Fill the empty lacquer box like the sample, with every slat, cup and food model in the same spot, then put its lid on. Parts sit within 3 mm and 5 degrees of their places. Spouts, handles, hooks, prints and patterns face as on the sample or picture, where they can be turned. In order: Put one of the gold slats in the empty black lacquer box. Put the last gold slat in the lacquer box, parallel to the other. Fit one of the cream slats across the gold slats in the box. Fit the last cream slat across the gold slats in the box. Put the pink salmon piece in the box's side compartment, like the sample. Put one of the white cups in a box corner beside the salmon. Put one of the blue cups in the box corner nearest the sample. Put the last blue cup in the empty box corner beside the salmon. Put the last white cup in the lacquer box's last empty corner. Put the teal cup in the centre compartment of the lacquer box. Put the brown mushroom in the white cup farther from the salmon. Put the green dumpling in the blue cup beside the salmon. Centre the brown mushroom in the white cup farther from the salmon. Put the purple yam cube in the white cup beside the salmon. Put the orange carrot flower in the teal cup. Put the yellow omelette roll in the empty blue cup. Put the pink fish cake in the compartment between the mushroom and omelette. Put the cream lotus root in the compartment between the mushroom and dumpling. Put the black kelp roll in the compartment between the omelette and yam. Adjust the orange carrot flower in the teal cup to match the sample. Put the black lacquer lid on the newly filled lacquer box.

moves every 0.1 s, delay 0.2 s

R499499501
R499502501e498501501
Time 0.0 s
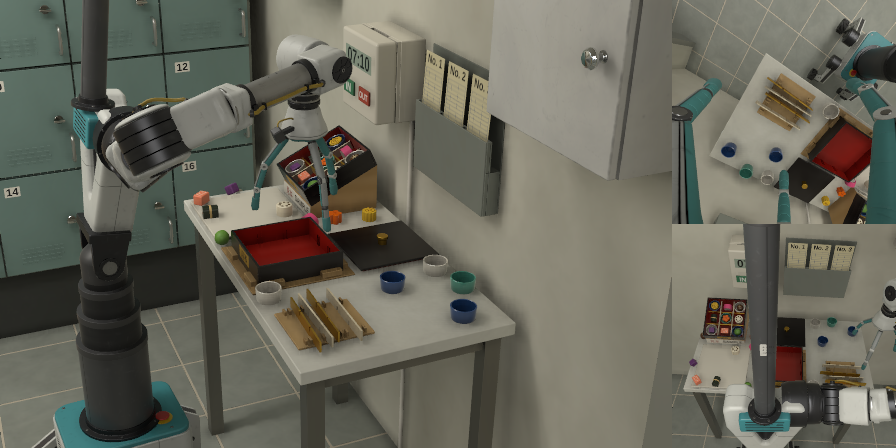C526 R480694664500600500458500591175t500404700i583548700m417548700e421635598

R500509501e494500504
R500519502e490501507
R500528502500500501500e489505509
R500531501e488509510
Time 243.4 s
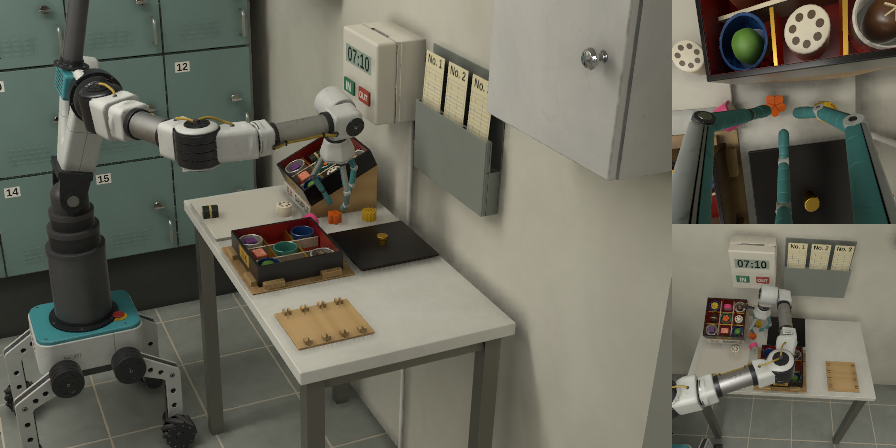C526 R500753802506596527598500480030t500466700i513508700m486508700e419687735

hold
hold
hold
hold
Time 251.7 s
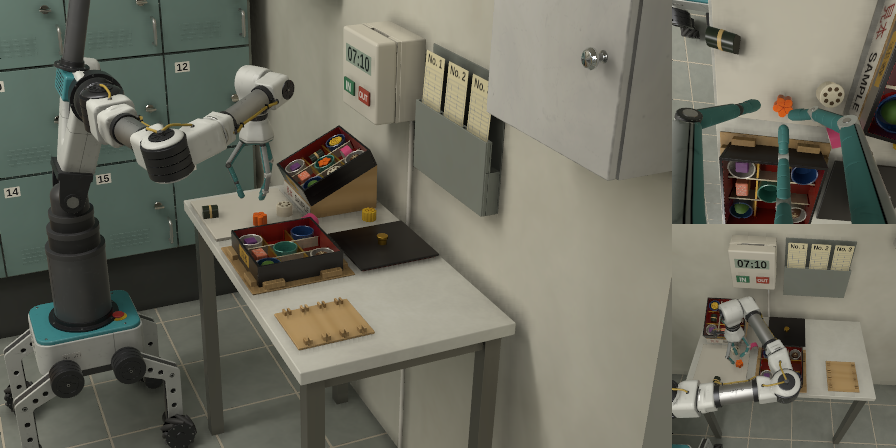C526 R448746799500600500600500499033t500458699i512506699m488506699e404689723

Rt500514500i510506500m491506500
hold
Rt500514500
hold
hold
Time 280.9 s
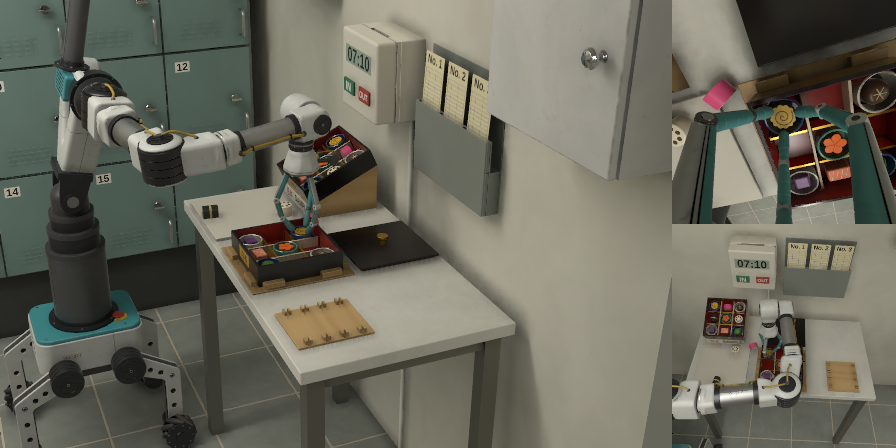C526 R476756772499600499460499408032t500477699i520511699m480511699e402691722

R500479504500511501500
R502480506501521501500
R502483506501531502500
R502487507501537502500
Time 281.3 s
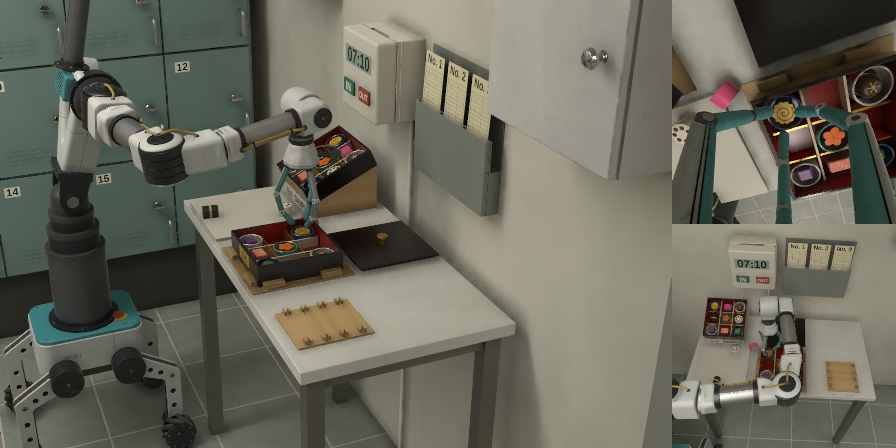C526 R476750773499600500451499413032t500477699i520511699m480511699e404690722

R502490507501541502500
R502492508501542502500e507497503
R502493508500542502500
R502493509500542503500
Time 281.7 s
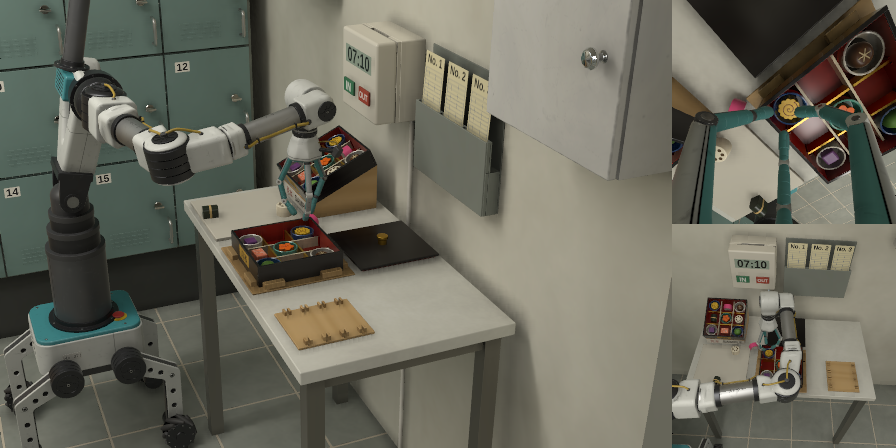C526 R477747775497600502423499436032t500477699i520511699m480511699e405690724

R503493509500543503500
R503494509500543503500
R503495509500543503500
R502495510500542504500
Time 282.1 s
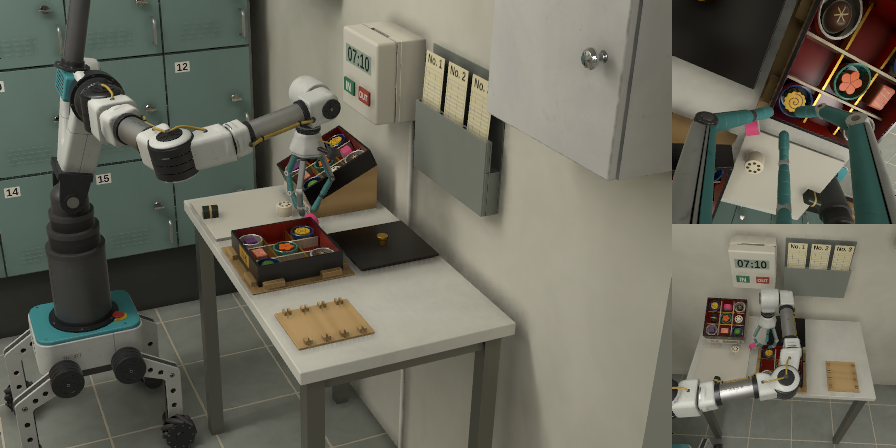C526 R478746777495600504403496478032t500477699i520511699m480511699e408690725

R503496510500542504500
R503496509499542504500
R503497509499542505500
R503497510499542505500
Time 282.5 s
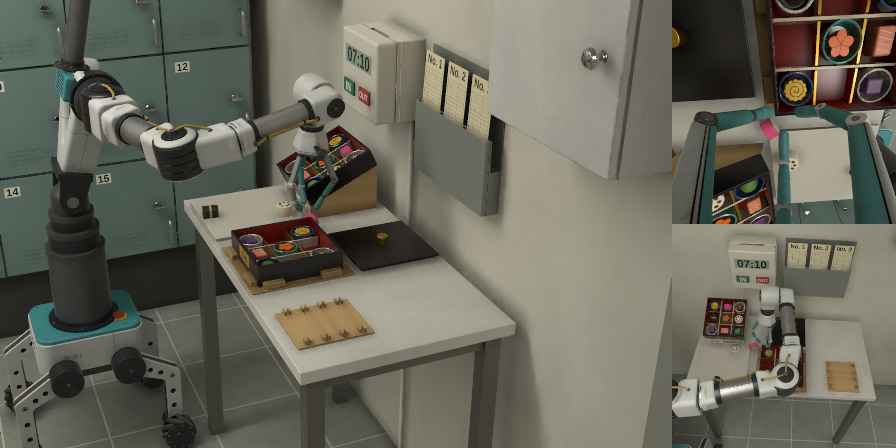C526 R479744781493600507405491530032t500477699i520511699m480511699e411690727

R503497510499543505500
R503497510498543505500e508496506
R503497510498543506500e507497506
R503497510498542506500
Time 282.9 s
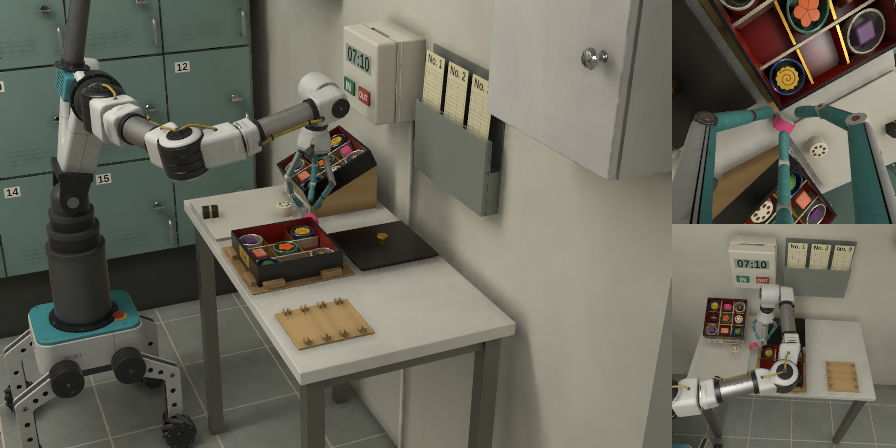C526 R480744784491599509429487570032t500477699i520511699m480511699e413690729

R502498510498542506500
R502498510498542506500
R502499509497542507500
R503499510497542507500
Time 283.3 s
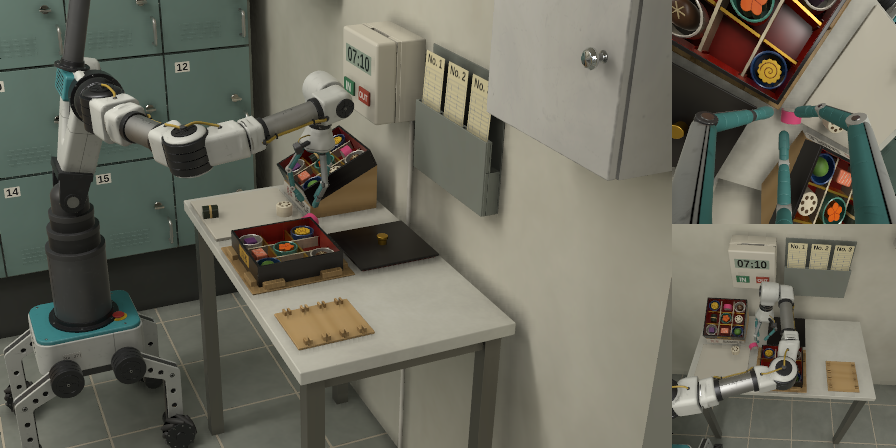C526 R481744787489599511464485592032t500477699i520511699m480511699e415689730

R503500510497542507500
R503500510497542507500
R502501509497542507500
R502502510497541508500
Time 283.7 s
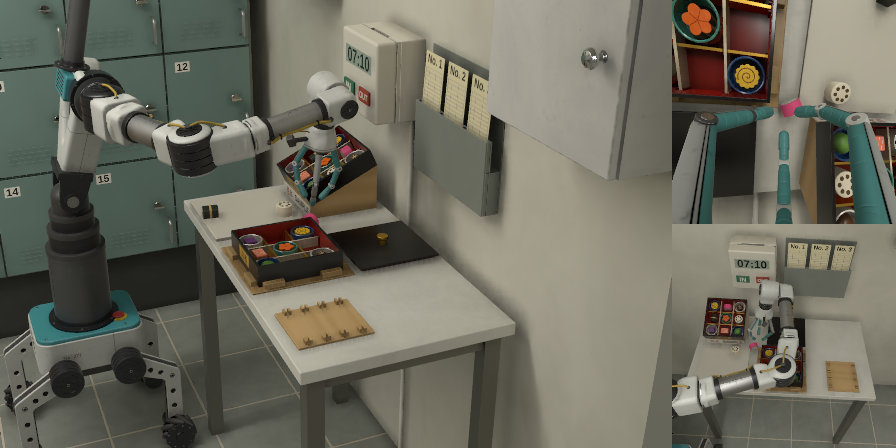C526 R483744790487598514516488598032t500477699i520511699m480511699e417689732

R501504511497539508500
R501508510497531506500
R500511508498521504500
R499509505499511502500
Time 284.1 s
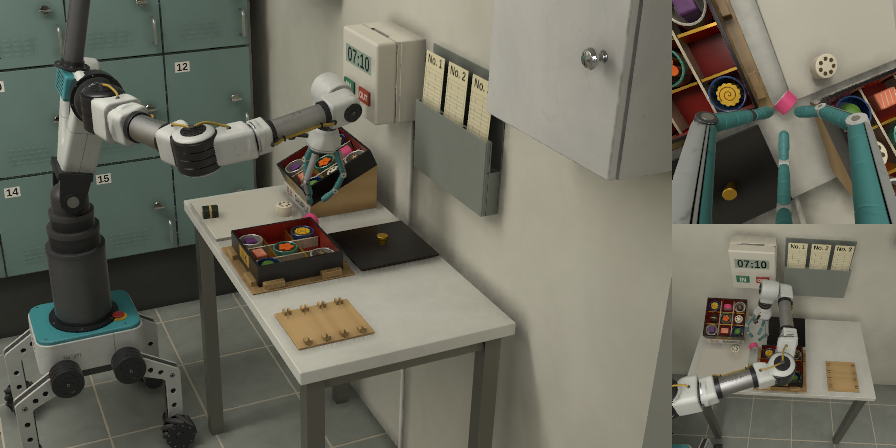C526 R483745793486598516552493585032t500477699i520511699m480511699e419690734

Re500499500
hold
hold
hold
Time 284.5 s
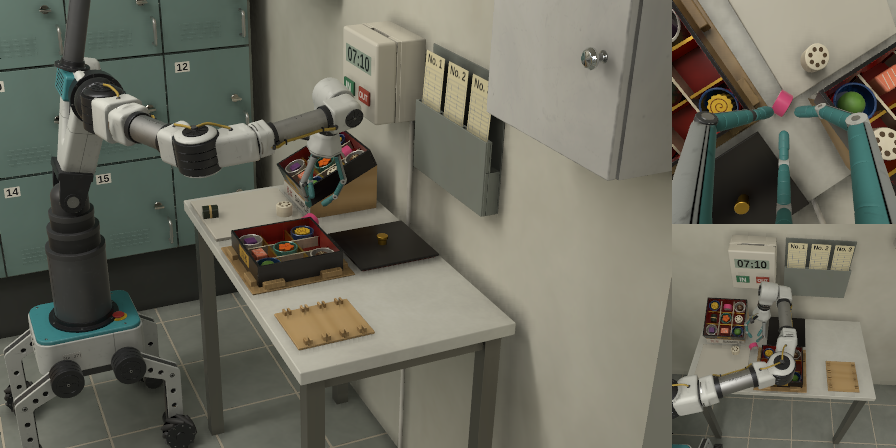C526 R484748794485597517563496577032t500477699i520511699m480511699e419691734

hold
Rt500487500i492495500m508495500
hold
hold
hold
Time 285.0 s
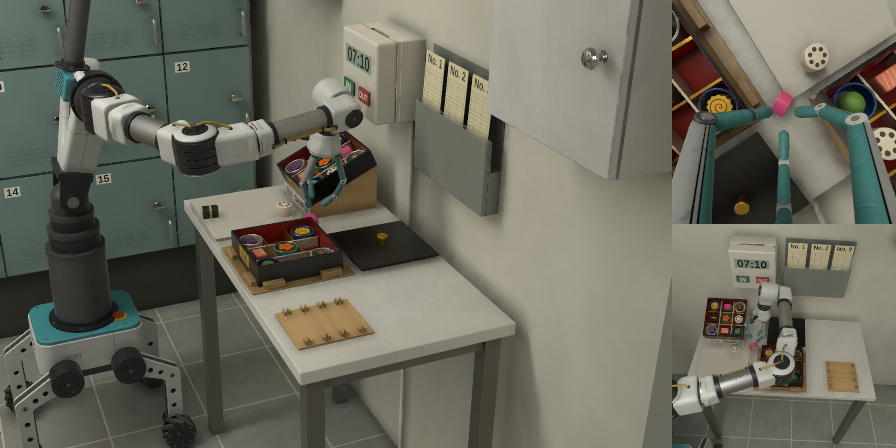C526 R484748794485597517564496577032t500474699i518510699m482510699e419690734

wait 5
R499502502
R499507503500500501500
R499516506500500503500
R499523508500500504500
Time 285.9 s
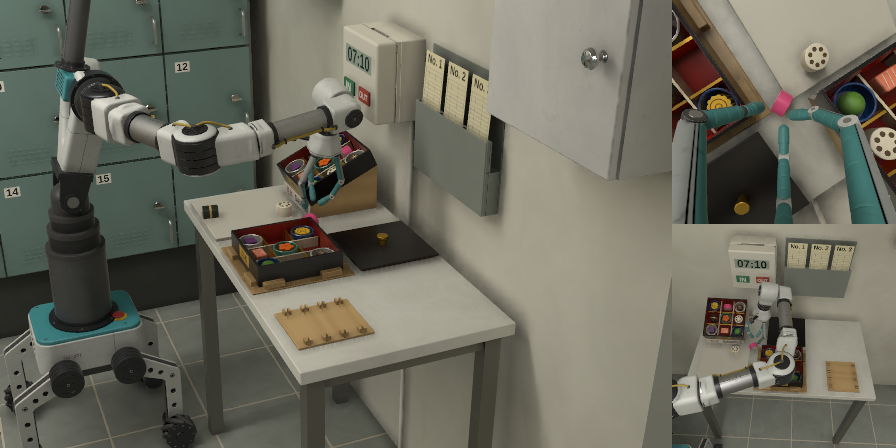C526 R484749795485597517564496577029t500464699i512507699m488506699e419690734

R498525508
R497522508
R497516505
R497511504
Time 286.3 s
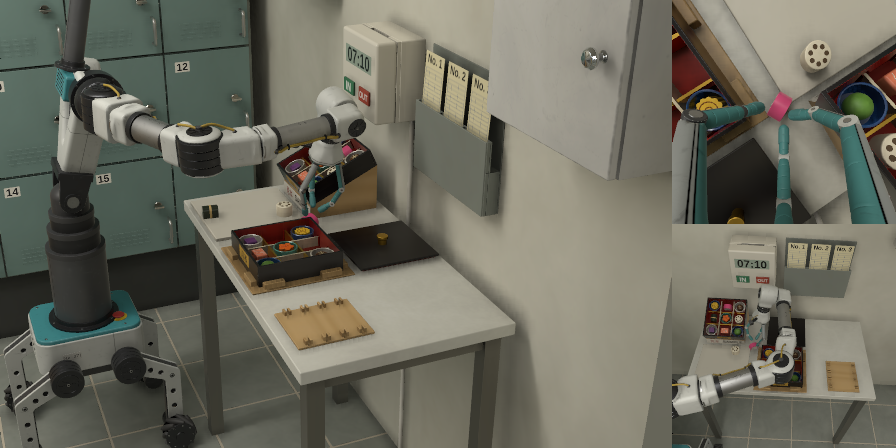C526 R484756797482597517564498577029t500464699i512507699m488506699e421692736

hold
hold
hold
hold
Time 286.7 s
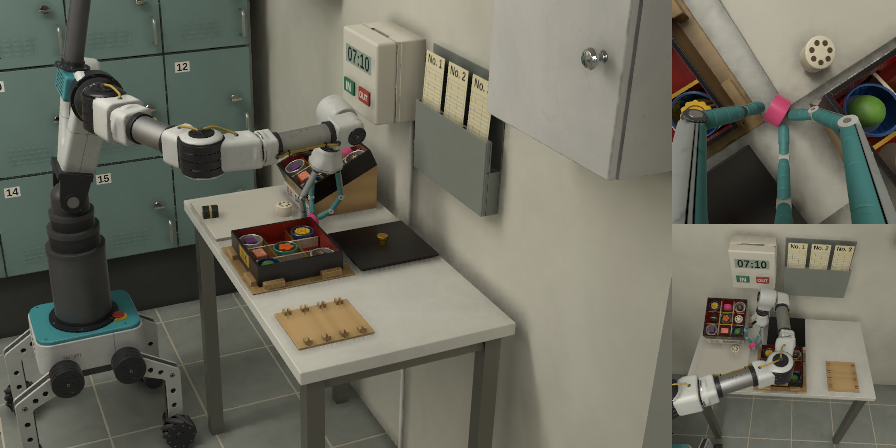C526 R483760798482597517564498577029t500464699i512507699m488506699e421693736

Rt500505500i497498500m503498500
hold
Rt500505500i496498500m504498500
Rt500505500i498499500
hold
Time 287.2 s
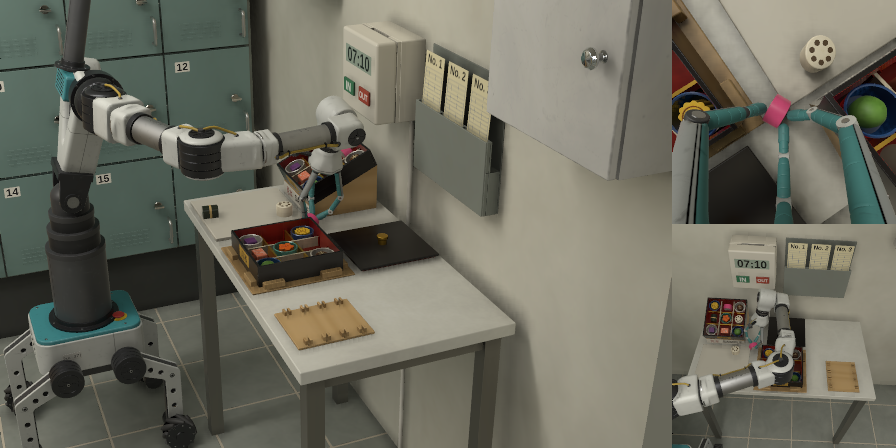C526 R483760798482597517564498577023t500468699i509505699m491505699e421693736

Rm501499500
Rt500504500i499498500
Rt500504501i498497500m502497500
Ri497496500m502496500
Rt500506499
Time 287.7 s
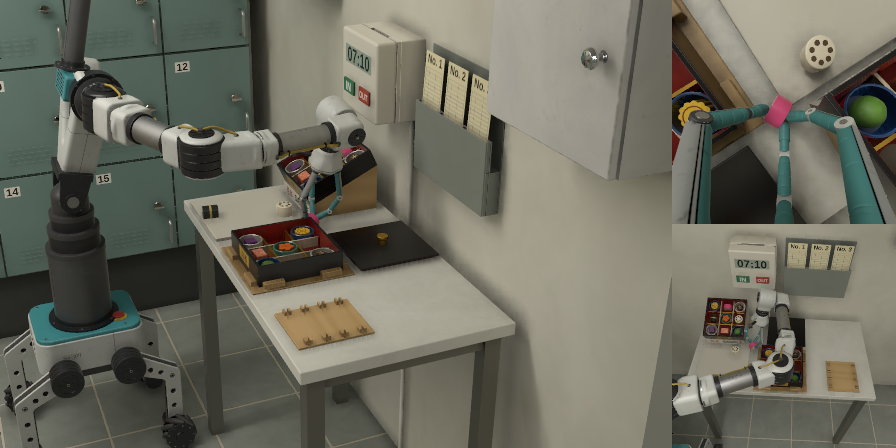C526 R483760798482597517564498577019t500471700i508505700m492505700e421693736

Rt500509498i498496498m502495498
hold
hold
Ri500499500m500500499
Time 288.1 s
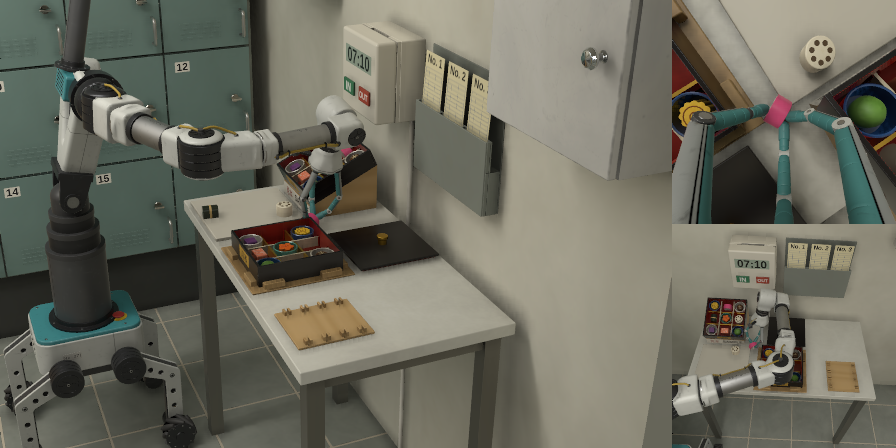C526 R483760798482597517564498577017t500472701i507505700m492505700e421693736

hold
R499494499t500509498m500499499
R500487498i500495499m501496500
R501475495501495498500t500509498i500493498m501493500
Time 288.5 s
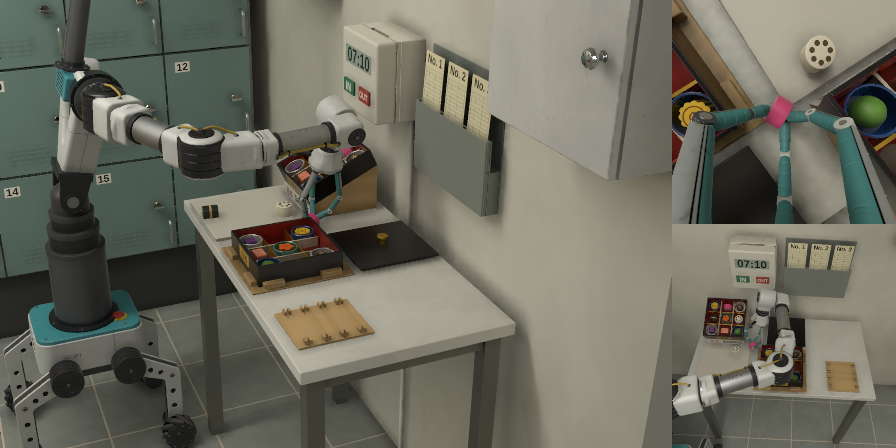C526 R483760798482597517564498577018t500473700i508507700m492507699e421693736

R502465494502488497500i499493498
R501463494503477494500
R500465496503469491500
R499469496503463490500
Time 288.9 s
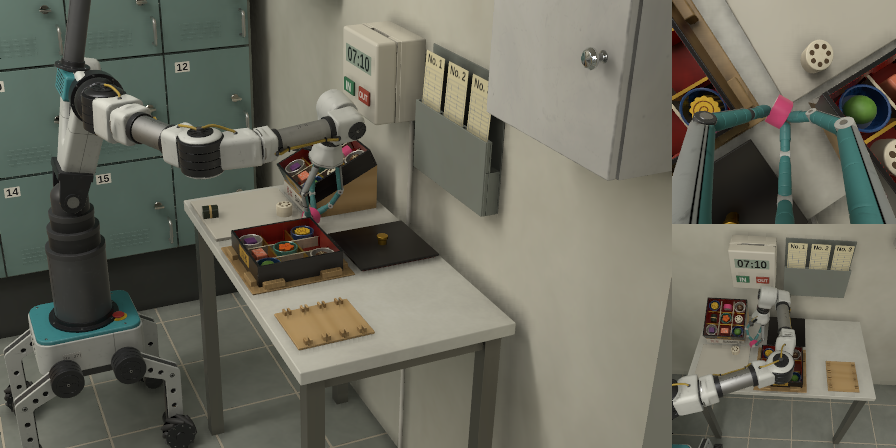C526 R484752796482597517558496581018t500474700i508506700m492506700e421691736

R498472494503460489500
R496477488503459490500
R495482482503458490500
R495487478503458490500
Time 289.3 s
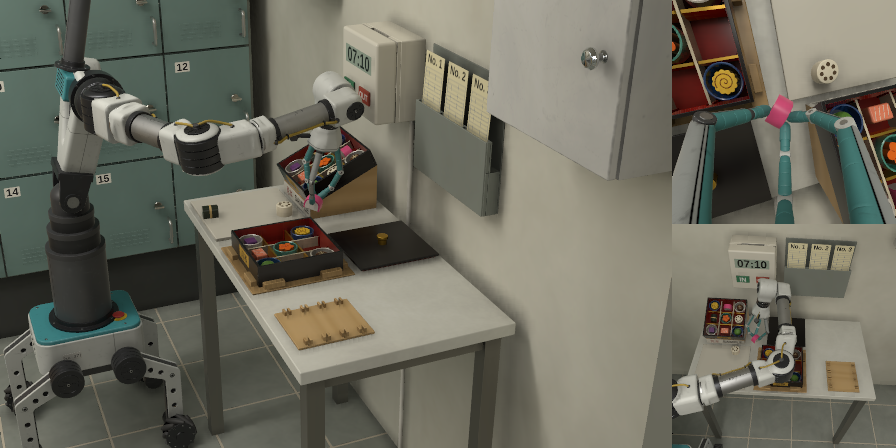C526 R484744795486598515527489596018t500474700i508506700m492506700e420690735

R495490476502458490500
R495493475501458490500
R494495474501458491500
R494496474500458491500
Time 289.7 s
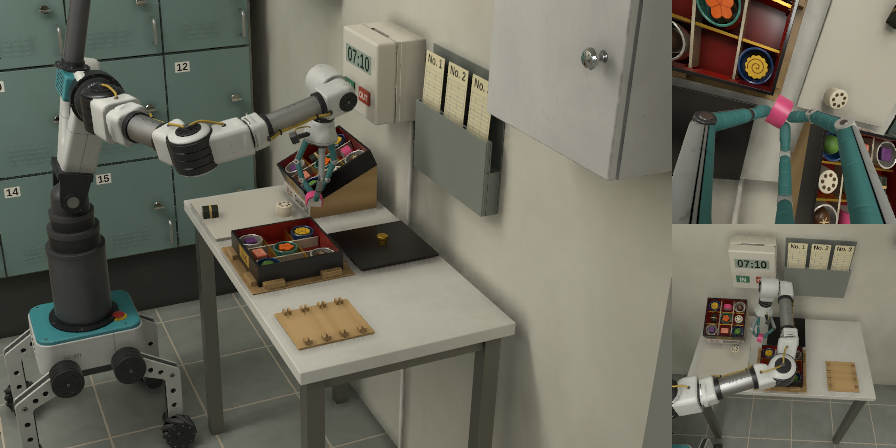C526 R483740788491599513480486597018t500474700i508506700m492506700e416689732

R494497473500458491500
R494497474499458491500
R494498474499458491500
R494499474498458492500
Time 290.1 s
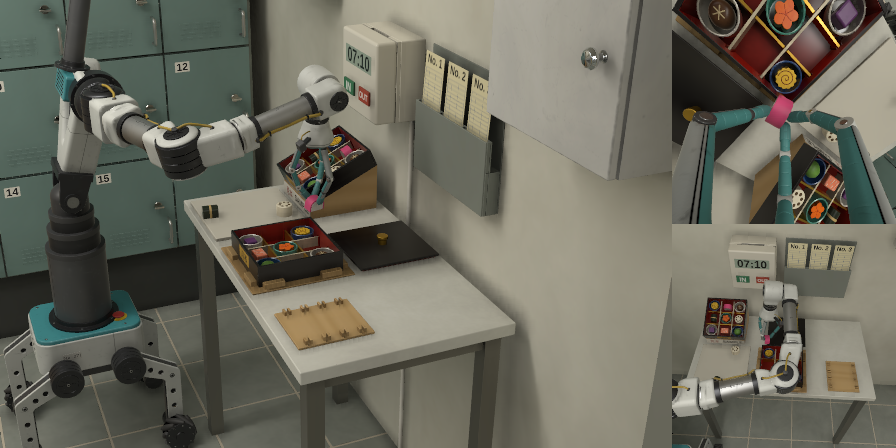C526 R482739778496599510433490574018t500474700i508506700m492506700e409689726

R495500474498458492500
R494501474497458492500
R494502474496458492500
R494504475496458493500
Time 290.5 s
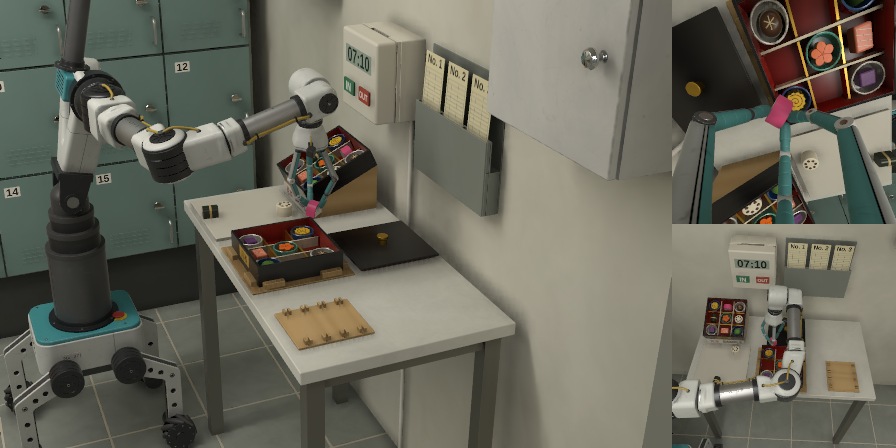C526 R481739770501600508407499536018t500474700i508506700m492506700e403689722

R495506476496458493500
R495513476495460494500
R495518478495464494500
R496521484496475496500
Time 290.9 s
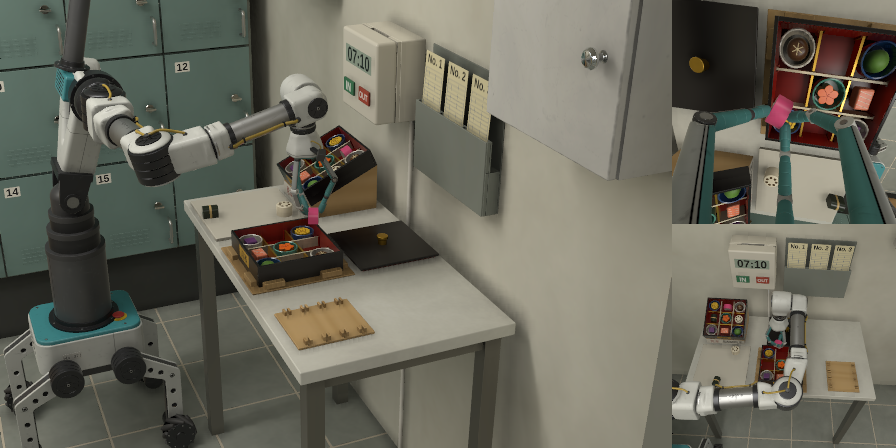C526 R480740762506600506400506496018t500474700i508506700m492506700e398689719

R497520491498486497500
R498514497
hold
R499502501500499500500
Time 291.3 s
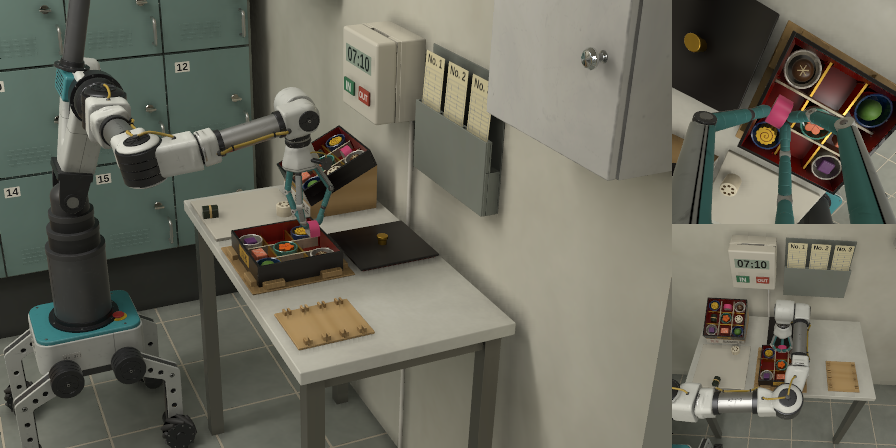C526 R479748756510599504407510464018t500474700i508506700m492506700e391689716

R499499501
hold
hold
hold
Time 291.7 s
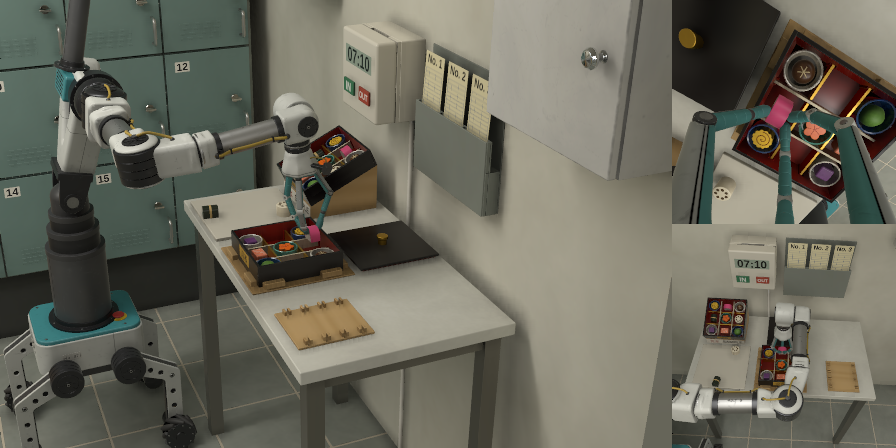C526 R479749756510599504408510463018t500474700i508506700m492506700e391689716

hold
R499503500500500502500
R500508501500500504500
R500515501499500505500
R500519501499500505500
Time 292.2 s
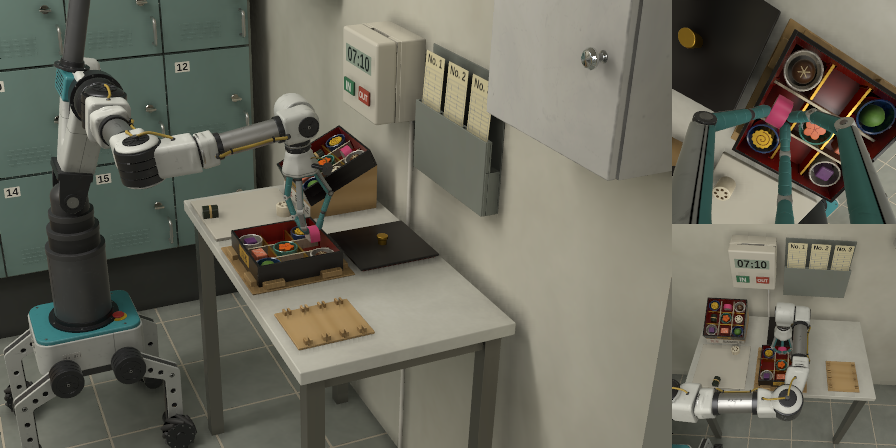C526 R479750756508600504408509463018t500474700i508506700m492506700e392689717

R499519501
R499517500
R499512500
R499508500
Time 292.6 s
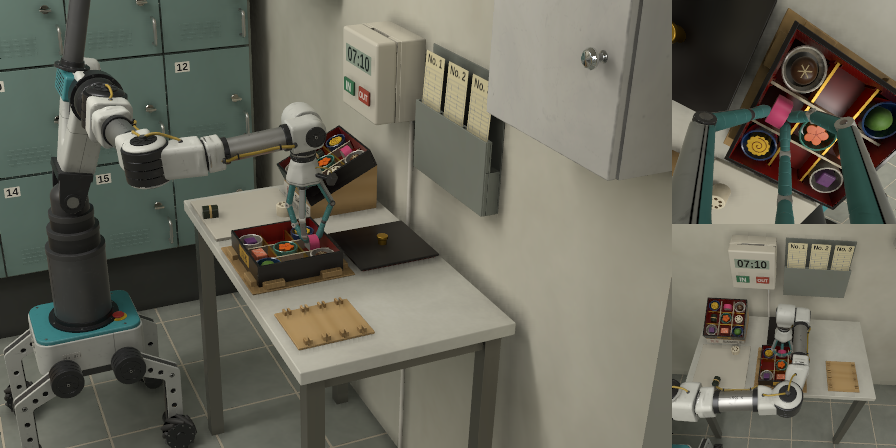C526 R479756756503600503407504463018t500474700i508506700m492506700e394690718

hold
hold
hold
R499500501t500495500i503502500m497502500
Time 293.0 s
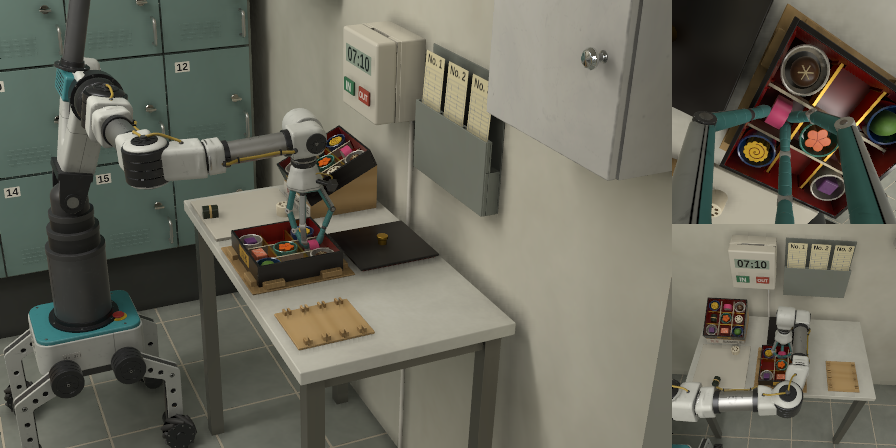C526 R479759756504600503407505463018t500474700i508506700m492506700e394690717

Ri504502500m496502500
hold
Rt500494500
Rt500493501i499500500m501499500
Rt500492501i499499500
Rt500491501i498499500
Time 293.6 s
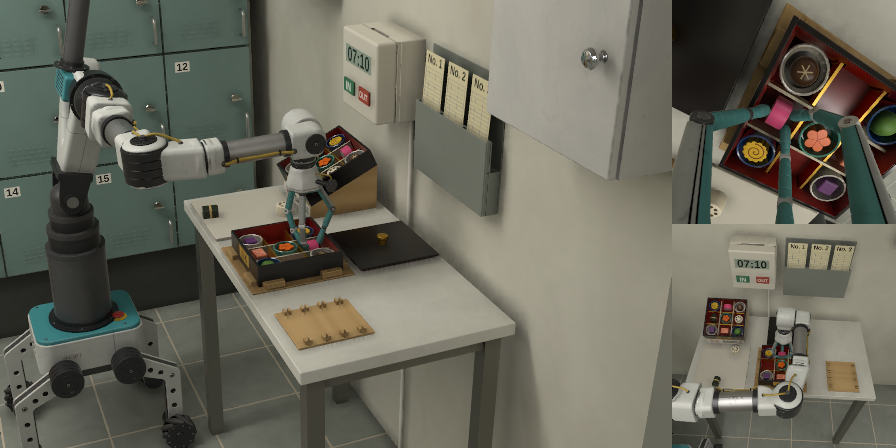C526 R479759756504600503407505463025t500472699i512508700m489508700e394690717

Rt500491501
Rt500491501
hold
hold
R501494502t500489502
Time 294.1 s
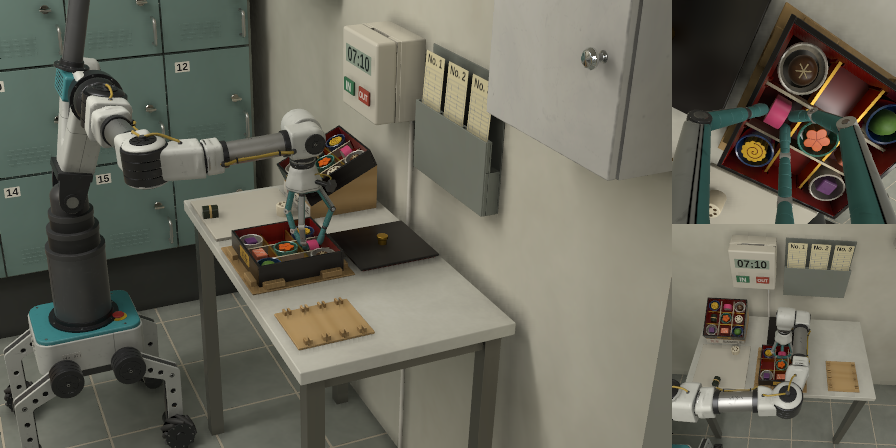C526 R479759756504600503407505463024t500469700i510507700m490508700e394690717

R501489502t500487502
R500481506500499500500t500486502
R498475512500496499500t500487501
R493472525499487499500
R489472537498476498500t500493500
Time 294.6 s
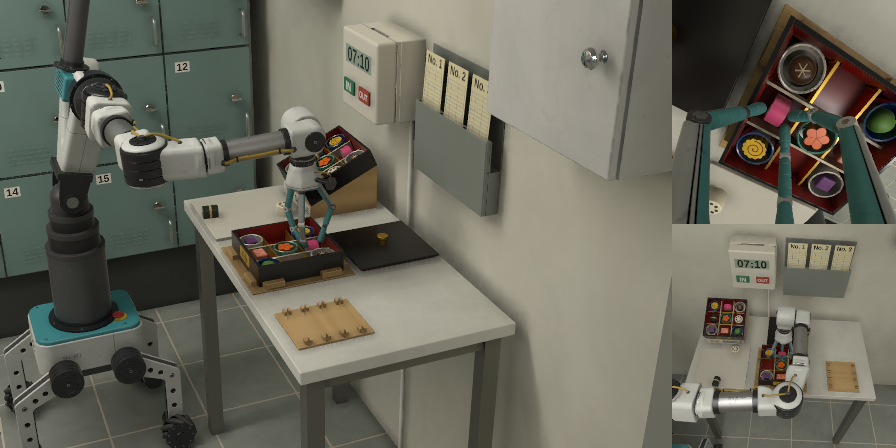C526 R479757756503600503407504463026t500465701i510507700m490508700e394690717

R485476547497467498500t500500499
R482481551496462498500t500509499i501500500
R480484552496460498500t500509499m499499500
R480487553496459498500t500507499i501499500m499499499
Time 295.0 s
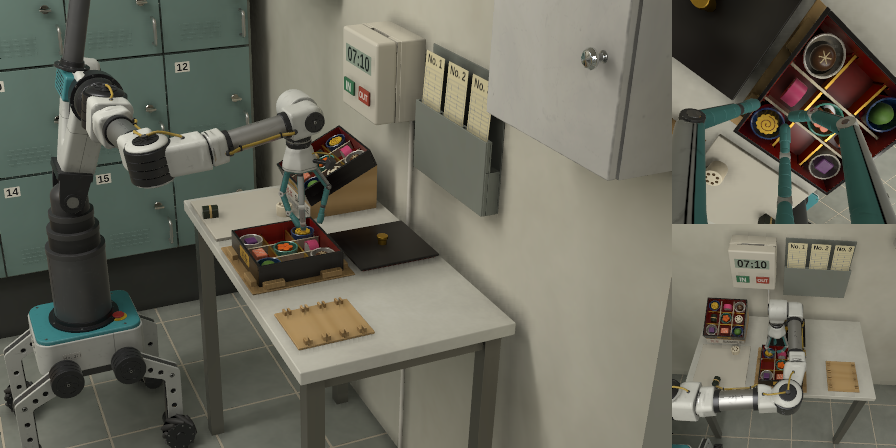C526 R476749765505600502417505444031t500458701i510507700m490507700e397690719

R480489553496459498500i501499500
R480490553495459499500
R480492553495460499500
R481493553495460499500e527499518
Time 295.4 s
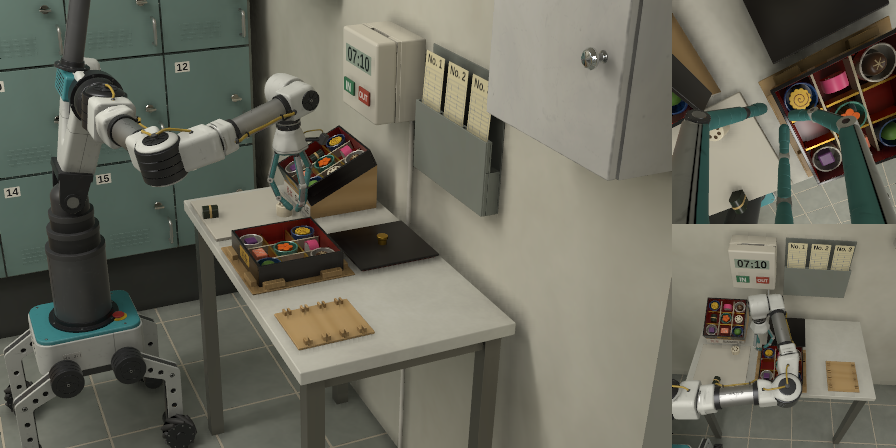C526 R470744784507600500454503411025t500468699i511506700m489506699e404690723

R481497553496463499500
R483501549496468499500
R487507537497478500500
R492511522
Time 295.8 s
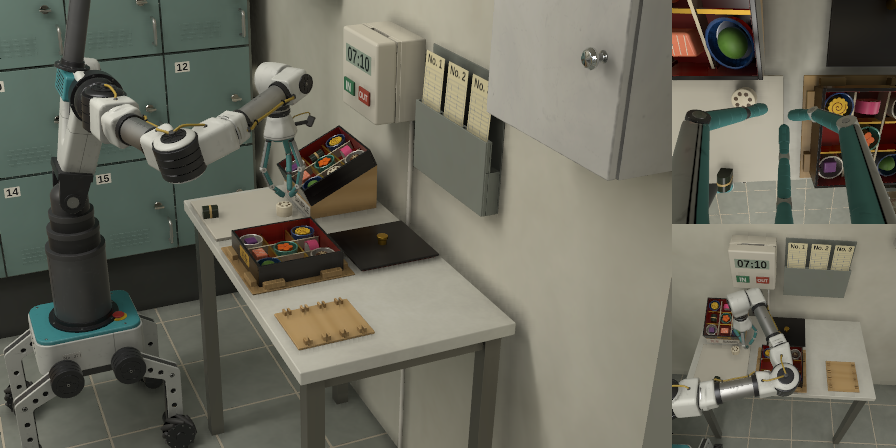C526 R465743800509600497496498400025t500468699i511506700m489507699e414690729

R496509510
R498505504500498500500
hold
hold
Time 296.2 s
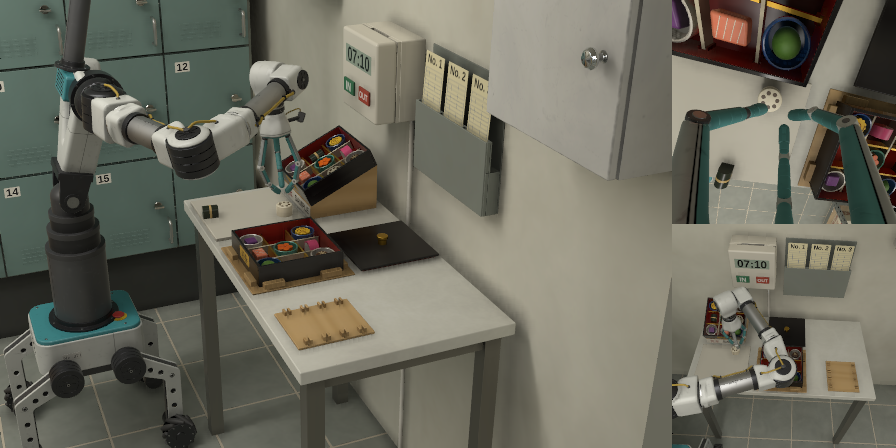C526 R462746808509600496510495401025t500468699i511506700m489507699e417691732

hold
hold
Rt500483500
hold
Rt500485500
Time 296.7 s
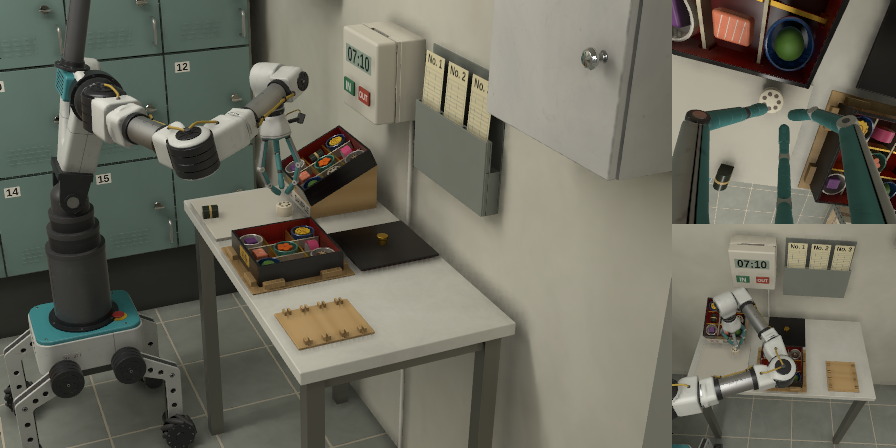C526 R463747808509600496511495401025t500468699i511506700m489507699e417691732

hold
hold
hold
hold
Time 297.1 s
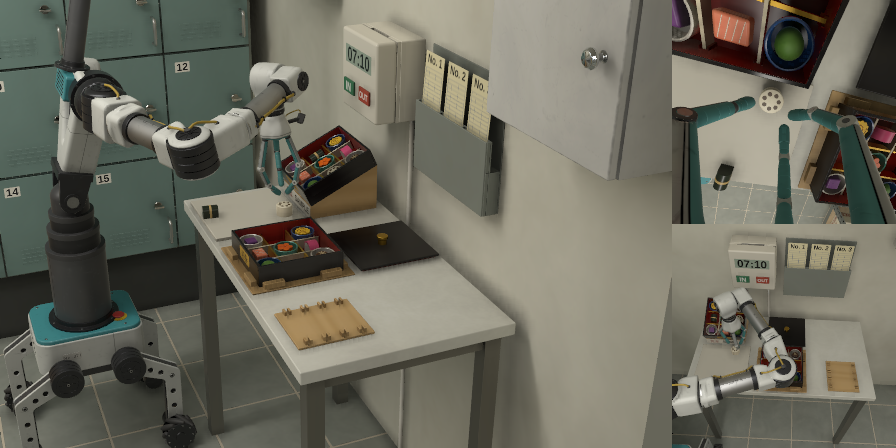C526 R463747808509600497511496401038t500449700i511506700m489507699e417691732

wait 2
R499503501
R499508501
R500517502
R501524502
R501525502
R501523501
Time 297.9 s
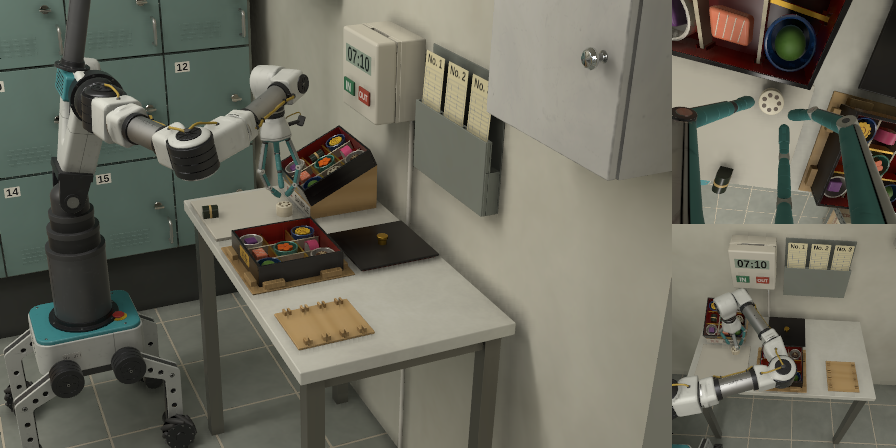C526 R463750808509600496511495401038t500449700i511506700m489507699e417692732

R500516501
R500511501
R499506501
hold
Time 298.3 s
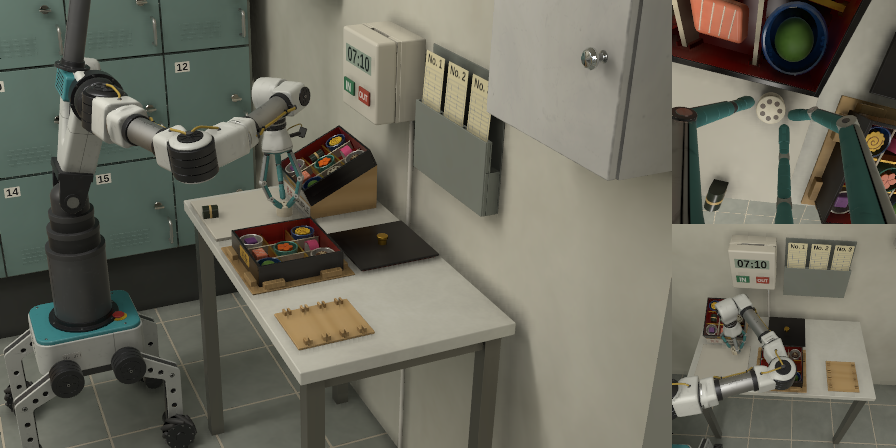C526 R463757808509600496511495401038t500449700i511506700m489507699e417694732

hold
R499499500
hold
hold
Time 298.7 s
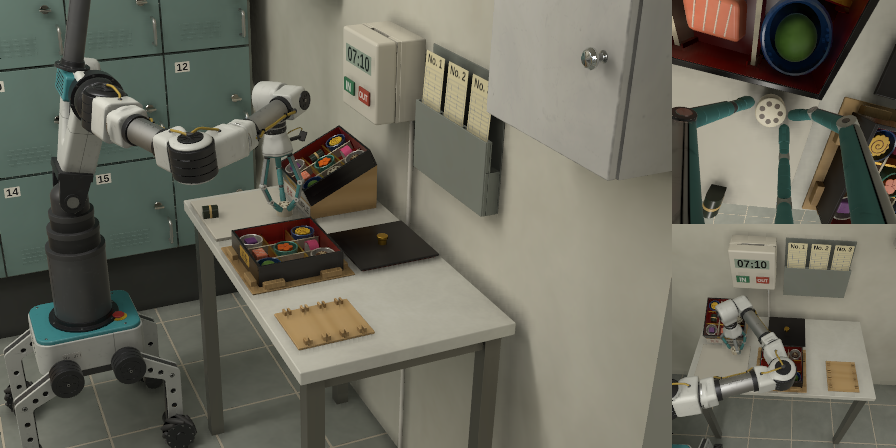C526 R464759808509600497511496401038t500449700i511506700m489507699e417694732

Rt500508500i496498500m503498500
hold
Rt500508500
Rt500508499m502499500
Rt500509499i498497499m503498500
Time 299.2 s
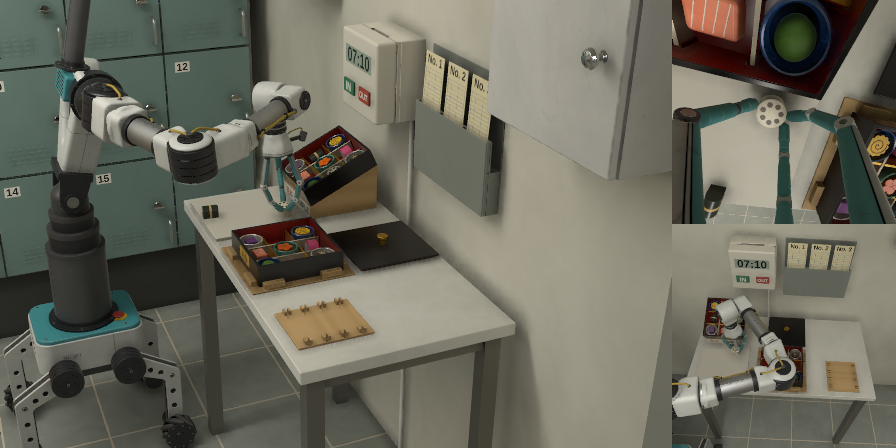C526 R464759808509600497511496401031t500455700i508505700m491505700e417694732

Rt500509499i497495498m504496499
Ri497493498m504494499
Rt500508499i496492497m504493498
Ri496491497m503492497
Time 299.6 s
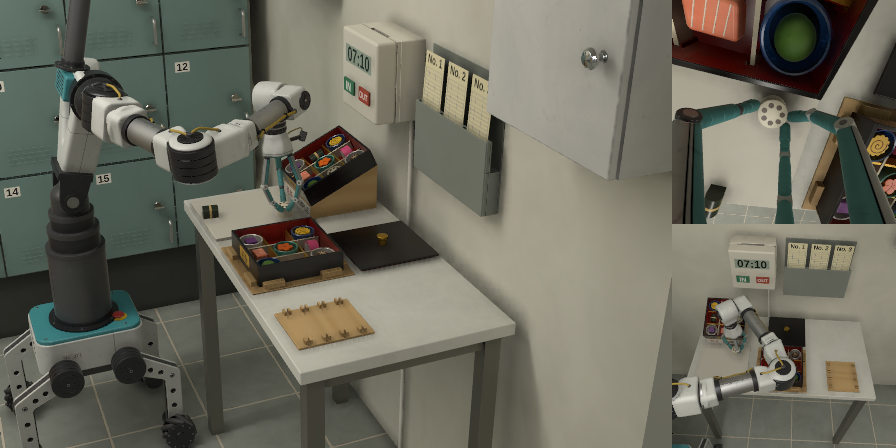C526 R464759808509600497511496401029t500458699i508506700m492506700e417694732

hold
hold
hold
R498494501
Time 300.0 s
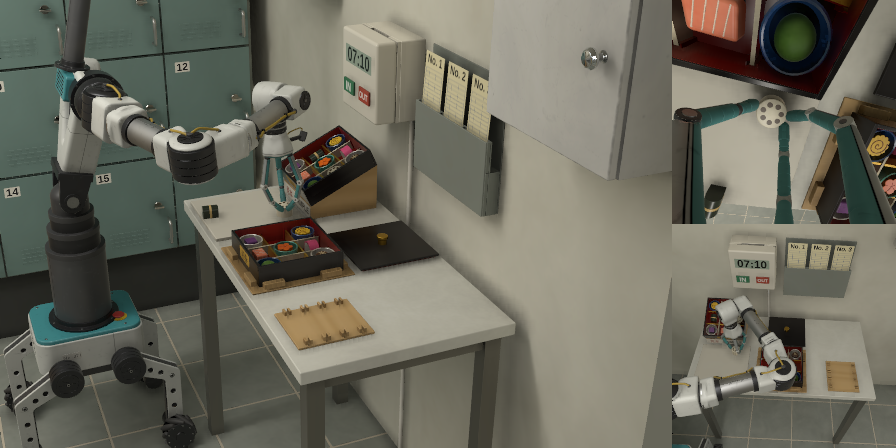C526 R464759808509600497511495401028t500456699i508504700m492504699e417694732

R498487500500501500500
R498475496500503500500
R498465489501507500500
R499462478501517501500
R500467467502527501500
